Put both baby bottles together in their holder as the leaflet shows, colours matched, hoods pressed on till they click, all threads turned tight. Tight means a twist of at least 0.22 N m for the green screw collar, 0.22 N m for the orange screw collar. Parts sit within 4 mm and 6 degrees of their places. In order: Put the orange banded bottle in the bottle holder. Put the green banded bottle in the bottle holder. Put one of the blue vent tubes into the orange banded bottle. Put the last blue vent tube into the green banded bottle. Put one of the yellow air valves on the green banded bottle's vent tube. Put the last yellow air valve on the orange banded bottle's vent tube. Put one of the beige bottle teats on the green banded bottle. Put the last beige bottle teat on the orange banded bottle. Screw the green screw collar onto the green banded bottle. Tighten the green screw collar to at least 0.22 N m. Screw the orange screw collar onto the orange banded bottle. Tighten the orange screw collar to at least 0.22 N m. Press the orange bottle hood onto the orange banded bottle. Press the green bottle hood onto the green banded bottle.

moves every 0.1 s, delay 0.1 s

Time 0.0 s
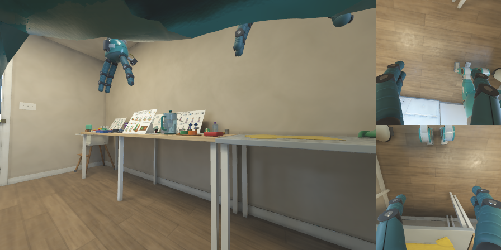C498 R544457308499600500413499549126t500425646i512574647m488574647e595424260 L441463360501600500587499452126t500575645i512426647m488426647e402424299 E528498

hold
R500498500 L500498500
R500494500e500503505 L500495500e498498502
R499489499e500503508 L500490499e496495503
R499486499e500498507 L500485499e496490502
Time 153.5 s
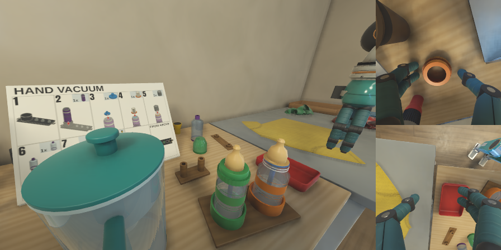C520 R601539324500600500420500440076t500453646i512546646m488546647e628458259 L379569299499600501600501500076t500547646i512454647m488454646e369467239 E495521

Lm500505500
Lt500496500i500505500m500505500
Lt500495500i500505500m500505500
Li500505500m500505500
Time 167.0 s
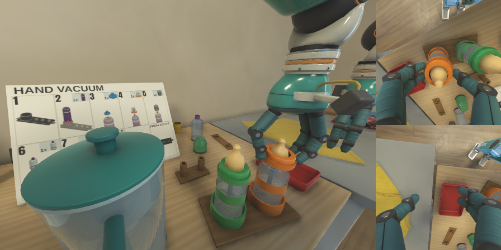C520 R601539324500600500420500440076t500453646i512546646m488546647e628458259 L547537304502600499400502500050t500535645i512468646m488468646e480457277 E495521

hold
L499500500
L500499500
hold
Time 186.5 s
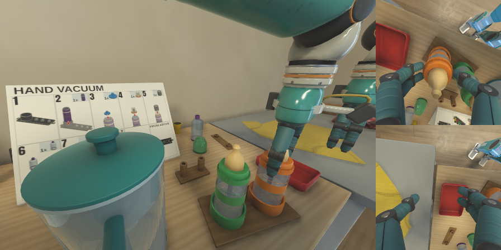C520 R601539324500600500420500440076t500453646i512546646m488546647e628458259 L547541304502600502431503428054t500536644i512464646m488464646e476470280 E495521

Lt500511501
Lt500508501i500493500m500493500
hold
hold
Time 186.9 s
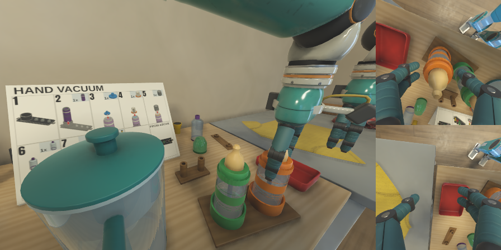C520 R601539324500600500420500440076t500453646i512546646m488546647e628458259 L547542304502600502431503428075t500547645i512455646m488454646e476470280 E495521

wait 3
L500500500
L500490500
L500477500
L500462499500498500500
L499450498500496500500
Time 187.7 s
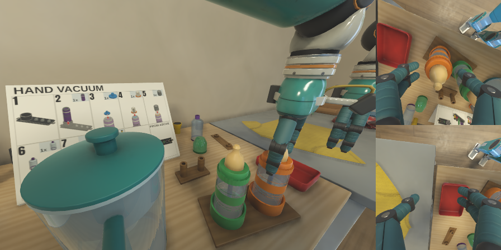C520 R601539324500600500420500440076t500453646i512546646m488546647e628458259 L547538305502600502431503428075t500547645i512454646m488454646e476467280 E495521

L490444498500491500500
L478446496500485500500
L463456494500482499500
L450469492499482499500
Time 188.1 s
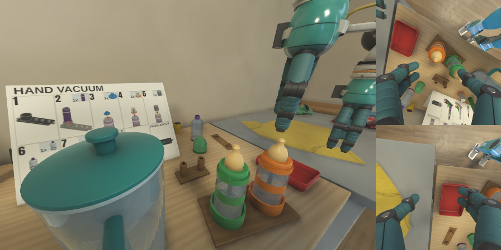C520 R601539324500600500420500440076t500453646i512546646m488546647e628458259 L542513304502600503442504419075t500547645i512454646m488454646e470453280 E495521

L442482491499482500500
L439491491499482500500
L437498490499482500500
L437501490499482500500e439494492
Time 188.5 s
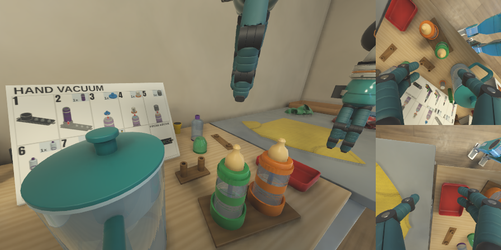C520 R601539324500600500420500440076t500453646i512546646m488546647e628458259 L518503300502600504466504406076t500547645i512454646m488454646e444446283 E495521

L437501491499482500500
L437501491499482500500
L437502490499482500500
L437501490499482500500
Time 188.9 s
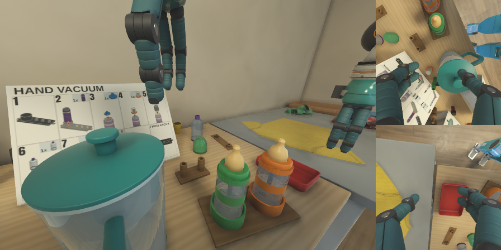C520 R601539324500600500420500440076t500453646i512546646m488546647e628458259 L490504296501600504493504400076t500547645i512454646m488454646e417444278 E495521

L438501490499482501500e448497467
L438501490499482501500e451498463
L438500490499482500500e453500458
L440501490499483500500e457502456
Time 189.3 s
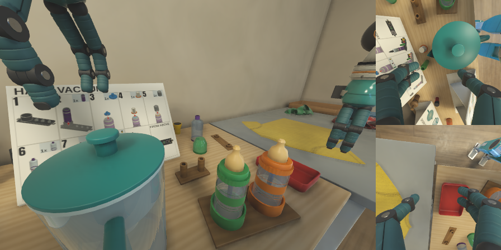C520 R601539324500600500420500440076t500453646i512546646m488546647e628458259 L463504292500600503521503402076t500547645i512454646m488454646e393444264 E495521

L459500493500489500500
hold
L499499501
L501500501500500501500
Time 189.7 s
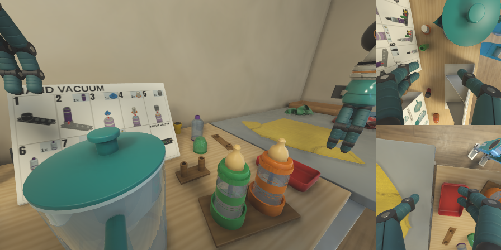C520 R601539324500600500420500440076t500453646i512546646m488546647e628458259 L445504289500600503537503407076t500547645i512454646m488454646e381444250 E495521

hold
L498500500
L479501496500494500500
L454503490500486500500
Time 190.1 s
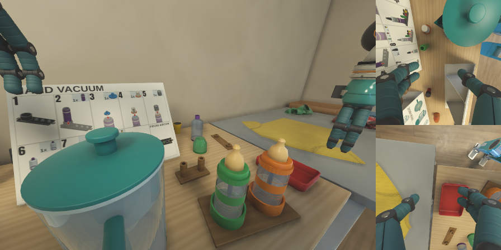C520 R601539324500600500420500440076t500453646i512546646m488546647e628458259 L445504289499600503537503407076t500547645i512454646m488454646e381444250 E495521

L441507485500483500500
L439509483499482500500
L441512482499482500500
L443514481500482500500
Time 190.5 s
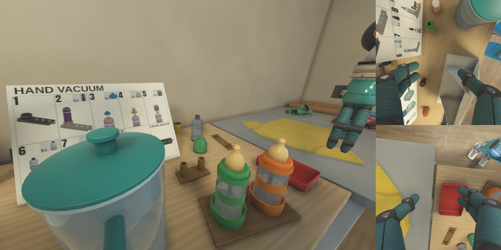C520 R601539324500600500420500440076t500453646i512546646m488546647e628458259 L422507284499600502558503418076t500547645i512454646m488454646e370446230 E495521

L444517479500482500500
L445520477500482500500
L445521476500483500500
L446521476500483500500
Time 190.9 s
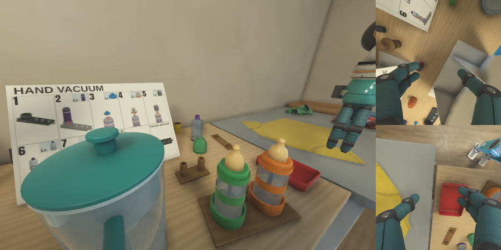C520 R601539324500600500420500440076t500453646i512546646m488546647e628458259 L396514275498600502578502438076t500547645i512454646m488454646e366447207 E495521

L447522476500482500500e504499467
L447523475500482500500e504500473
L447522476500482500500e504499479
L447522475500482501500e504498485
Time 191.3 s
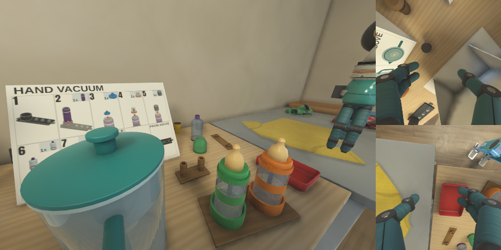C520 R601539324500600500420500440076t500453646i512546646m488546647e628458259 L372524264498600501592502461076t500547645i512454646m488454646e367446192 E495521

L447523475500482501500e503499491
L447521476500483500500e501500496
L446521476500483500500e499502501
L446523476500482501500
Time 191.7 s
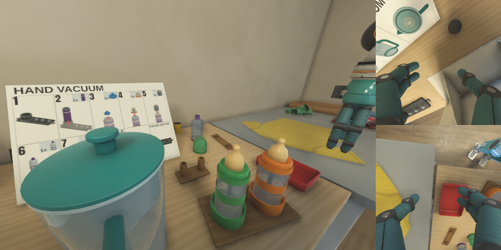C520 R601539324500600500420500440076t500453646i512546646m488546647e628458259 L348533254498600501599502487076t500547645i512454646m488454646e368445187 E495521

L447523476500482501500
L448522476500483500500
L448521476500483500500
L450520477500483501500
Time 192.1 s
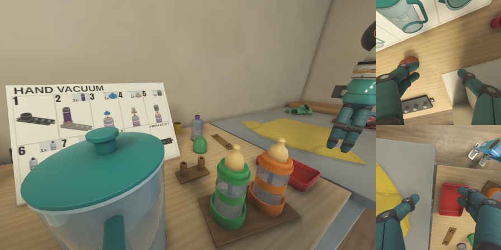C520 R601539324500600500420500440076t500453646i512546646m488546647e628458259 L324543243498600500599502514076t500547645i512454646m488454646e366447193 E495521

L458516481500486501500
L468512486500490501500
L482507492500494501500
L494503497
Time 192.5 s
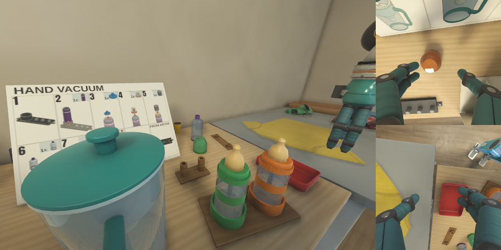C520 R601539324500600500420500440076t500453646i512546646m488546647e628458259 L306550235498600500594502535076t500547645i512454646m488454646e364454204 E495521

hold
L500500500
hold
L497501501
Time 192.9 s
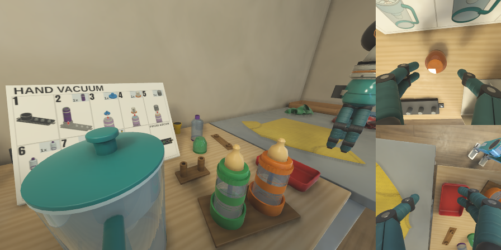C520 R601539324500600500420500440076t500453646i512546646m488546647e628458259 L304551234497600500593503537076t500547645i512454646m488454646e363455205 E495521

L495504500
L496507499
L498510500
L500514500
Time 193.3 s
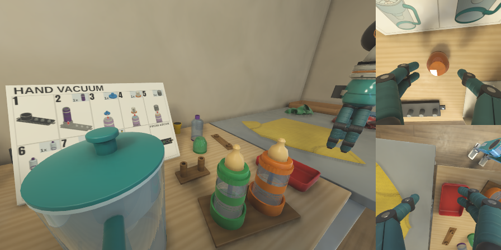C520 R601539324500600500420500440076t500453646i512546646m488546647e628458259 L303553234497600500593503537076t500547645i512454646m488454646e363456208 E495521

L500518500
L500519501
L500519501
L500514500500500500500
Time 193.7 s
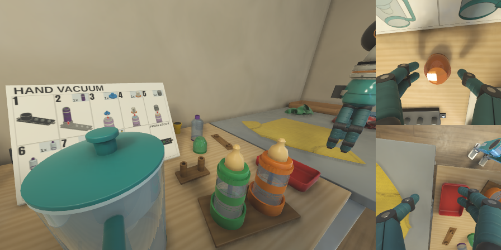C520 R601539324500600500420500440076t500453646i512546646m488546647e628458259 L303560234497600499593503537076t500547645i512454646m488454646e362461211 E495521

L500508500
L500503500
hold
hold
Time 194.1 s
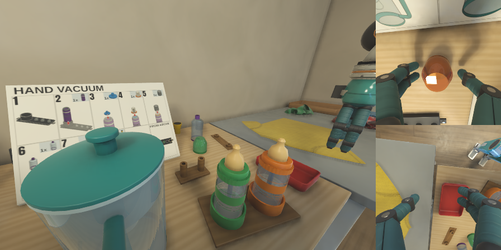C520 R601539324500600500420500440076t500453646i512546646m488546647e628458259 L303564234498600499593503537076t500547645i512454646m488454646e362464213 E495521

Lt500495500i500505500m500505500
hold
Lt500495500i500505500m500505500
Lt500495500i500505500m500505500
Lt500495500i500505500m500505500
Lt500495500i500505500m500505500
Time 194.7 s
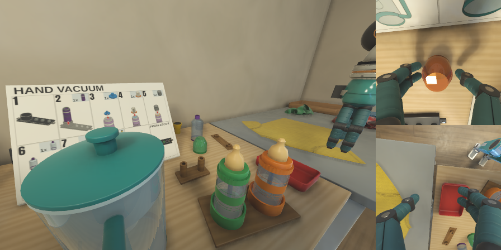C520 R601539324500600500420500440076t500453646i512546646m488546647e628458259 L303564234497600499593503537065t500542645i512460646m488459646e362464213 E495521

Lt500495500i500505500m500505500
Lt500495500i500505500m500505500
Lt500495500i500505500m500505500
Lt500499500i500505500m500501500
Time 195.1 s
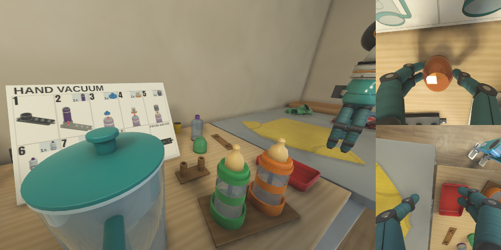C520 R601539324500600500420500440076t500453646i512546646m488546647e628458259 L303564234497600499593503537053t500536646i512465647m488465647e362464213 E495521

Lt500497500i500502500m500502500
Lt500490498i500506499m500507499
Lt500482496i500511498m500513498
Lt500480495i500514497m500515497
Lt500481495i500516497m500516497
Lt500481495m500517497
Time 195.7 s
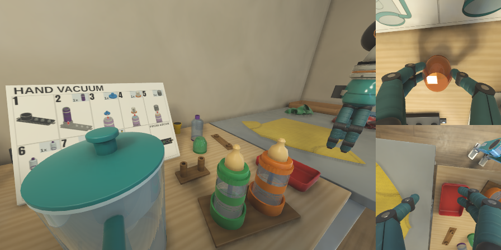C520 R601539324500600500420500440076t500453646i512546646m488546647e628458259 L303564234497600499593503537046t500532645i512468647m488468647e362464213 E495521

hold
Lm500515497
hold
L501497501500501500500
L504489504500503500500
L511482509500508500500
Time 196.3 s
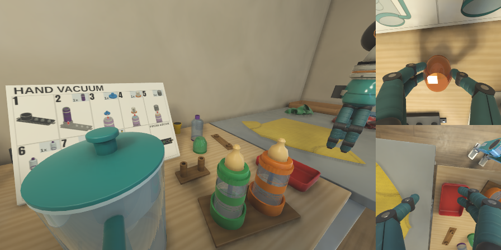C520 R601539324500600500420500440076t500453646i512546646m488546647e628458259 L303563234497600499593503536046t500532645i512469647m488469647e362463213 E495521

L522478517500514500500
L533477525500519499500
L539476530500523499500
L541476533500525499500
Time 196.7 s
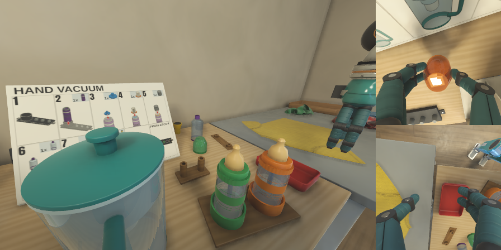C520 R601539324500600500420500440076t500453646i512546646m488546647e628458259 L312555241498600500598502517045t500532645i512469647m488469647e363454206 E495521

L542476534500525499500
L543477534499525499500
L543477534499525499500
L543477535500525499500
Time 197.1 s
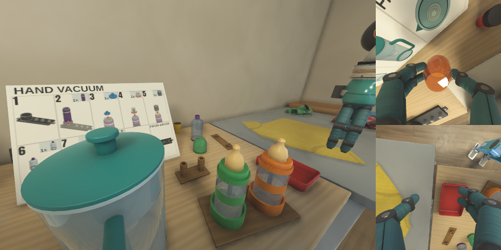C520 R601539324500600500420500440076t500453646i512546646m488546647e628458259 L334543258499600500597501474045t500532645i512469647m488469647e365449200 E495521

L543477534500524499500
L543477534500524499500
L541478533500524499500
L536481529499521500500
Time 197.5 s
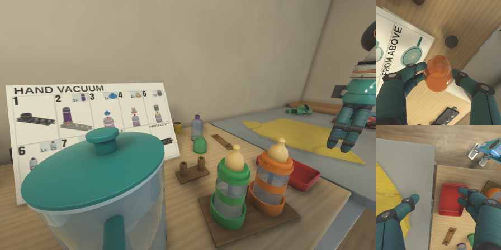C520 R601539324500600500420500440076t500453646i512546646m488546647e628458259 L353533273500600501580501440045t500532645i512469647m488469647e365449203 E495521

L529485523499517500500
L520489516500512499500
L509495508
L502499502
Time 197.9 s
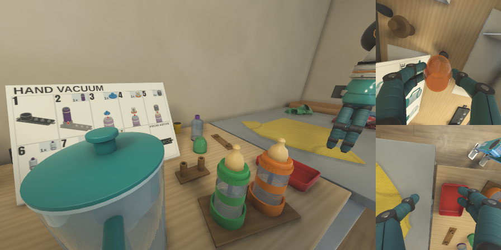C520 R601539324500600500420500440076t500453646i512546646m488546647e628458259 L364527282500600500565500424045t500532645i512469647m488469647e365449209 E495521

hold
L500500500500500500500
B500499501
B501496503
B503490506
B505484510
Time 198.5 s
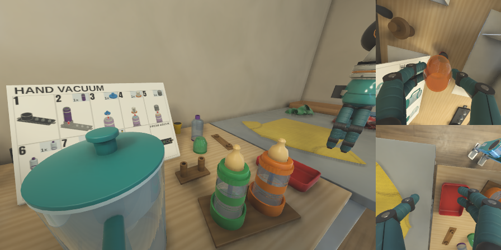C520 R601539324500600500420500440076t500453646i512546646m488546647e628458259 L364527282500600500564500424045t500532645i512469647m488469647e365449210 E495521

B506479513
B507474516
B508470519
B509468521
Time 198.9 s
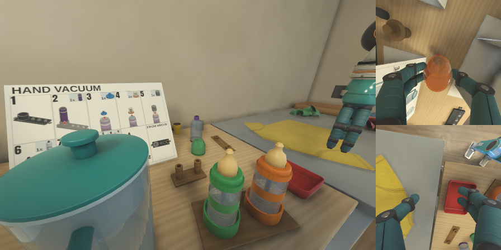C520 R601539324500600500420500440076t500453646i512546646m488546647e628458259 L364527282500600500565500424045t500532645i512469647m488469647e365449210 E495521

B510466521
B510465522
L500500500 B510466522
B510467521
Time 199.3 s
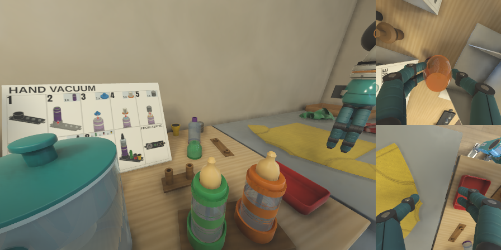C520 R601539324500600500420500440076t500453646i512546646m488546647e628458259 L364527282500600500565500424045t500532645i512469647m488469647e365449210 E495521

B509470519
B508473518
B506477515
B505481512
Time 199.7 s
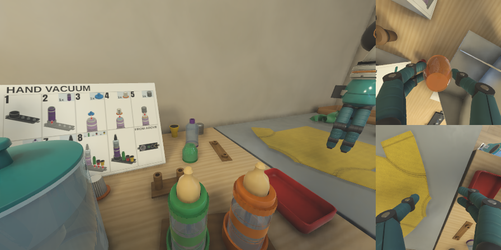C520 R601539324500600500420500440076t500453646i512546646m488546647e628458259 L364527282500600500565500424045t500532645i512469647m488469647e365449209 E495521

B504486508
B502492505
hold
hold
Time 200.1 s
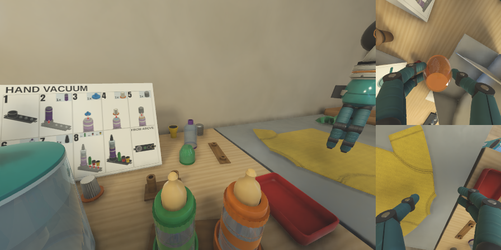C521 R601539324500600500420500440076t500453646i512546646m488546647e628458259 L364527282500600500565500424045t500532645i512469647m488469647e364449209 E495521

hold
hold
hold
L516495503
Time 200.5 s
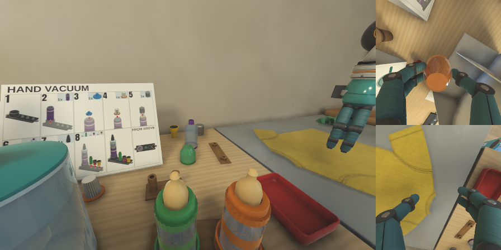C520 R601539324500600500420500440076t500453646i512546646m488546647e628458259 L364527282500600500565500424045t500532645i512469647m488469647e365449210 E495521

L533490507
L546485510
L554483512
L558482512501500501500
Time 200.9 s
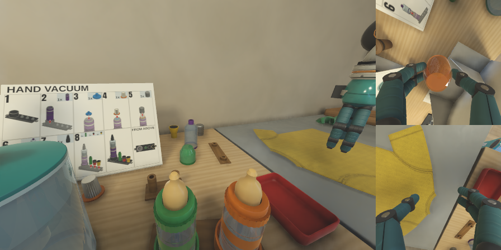C520 R601539324500600500420500440076t500453646i512546646m488546647e628458259 L377523284500600500564500424045t500532645i512469647m488469647e365449212 E495521

L558482512
L558482512
L558483513e510495537
L558483512e514492539
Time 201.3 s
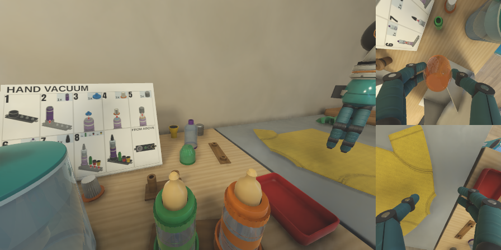C520 R601539324500600500420500440076t500453646i512546646m488546647e628458259 L403515289499600501564501424045t500532645i512469647m488469647e367449224 E495521

L559483510500500500500
L560486507
L561487504501500500500
L561490501e529491540
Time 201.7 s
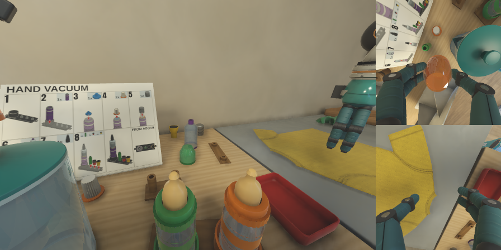C520 R601539324500600500420500440076t500453646i512546646m488546647e628458259 L429508293499600500564501423045t500532645i512469647m488469647e375446242 E495521

L561492498e532490538
L561494495e536491537
L561496492501500500500
L561497489
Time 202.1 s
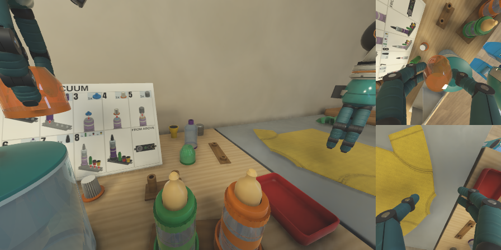C520 R601539324500600500420500440076t500453646i512546646m488546647e628458259 L456504292498600501564501423045t500532645i512469647m488469647e390442260 E495521

L561499486
L560500485e549491525
L560501485501500499500e553491521
L560504486e555495518
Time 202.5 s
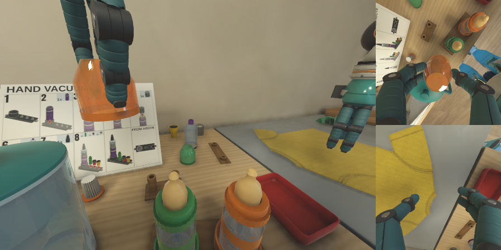C520 R601539324500600500420500440076t500453646i512546646m488546647e628458259 L483504286498600501564502423045t500532645i512469647m488469647e411439273 E495521

L559510486e557500516
L553518487
L545526489
L529528493501500500500
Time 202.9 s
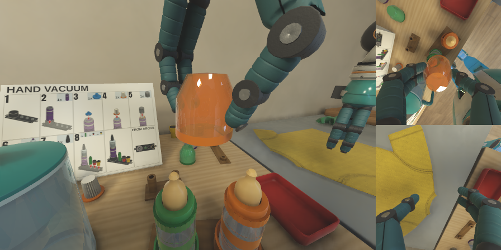C520 R601539324500600499420500440076t500453646i512546646m488546647e628458259 L508508280498600501564502424045t500532645i512469647m488469647e436439280 E495521

L514527497
L505517499
hold
hold
